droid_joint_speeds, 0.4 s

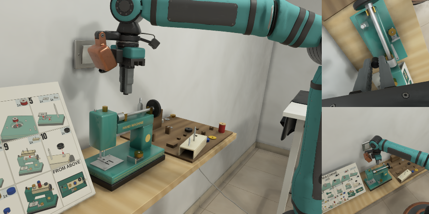R joints -33 -1 91 0 91 -47, 549 316 241, 0 -1 -100, -99 16 0, 14. Base. Camera -19 846 405, 61 -75 -27, -76 -65 7

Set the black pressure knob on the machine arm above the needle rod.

[-0.24, 0.19, -0.20, 0.00, 0.01, 0.24, 1.00, 0.000, 0.000, 0.000]
